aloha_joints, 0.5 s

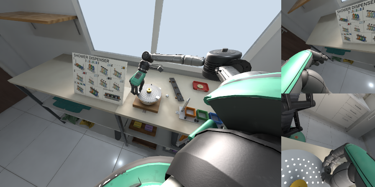R joints 80 58 -92 80 123 -77 -92, 454 -266 110, -1 -2 -100, -28 96 -1, 13, tips 15 35 124, 24 60 125, 6 65 125, -10 40 60, -21 39 54. L joints 91 66 -54 132 80 -100 60, 380 197 391, 0 0 -100, -100 0 0, 96, tips 15 12 123, 21 -106 124, 4 -106 125, -13 -107 122, -28 -104 102. Torso joints 355. Base. Head -32 45. Camera 82 -43 553, 58 -37 -73, -53 -85 2
[1.588, 1.157, -0.943, 2.308, 1.391, -1.743, 1.055, 1.00, 0.015, 0.012, 0.123, 0.021, -0.106, 0.124, 0.004, -0.106, 0.125, -0.013, -0.107, 0.122, -0.028, -0.104, 0.102, 1.403, 1.018, -1.613, 1.402, 2.151, -1.336, -1.614, 0.13, 0.015, 0.035, 0.124, 0.024, 0.060, 0.125, 0.006, 0.065, 0.125, -0.010, 0.040, 0.060, -0.021, 0.039, 0.054, 0.355, 0.000, 0.000, 0.000, -0.557, 0.785]

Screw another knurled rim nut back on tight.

[1.584, 1.155, -0.948, 2.308, 1.385, -1.741, 1.055, 1.00, 0.015, 0.012, 0.123, 0.021, -0.106, 0.124, 0.004, -0.106, 0.125, -0.013, -0.107, 0.122, -0.028, -0.104, 0.102, 1.426, 1.316, -1.704, 1.864, 1.699, -0.696, -0.432, 0.00, 0.017, 0.053, 0.117, 0.022, 0.050, 0.122, 0.006, 0.054, 0.120, -0.011, 0.042, 0.056, -0.021, 0.041, 0.052, 0.356, 0.000, 0.000, 0.000, -0.557, 0.784]
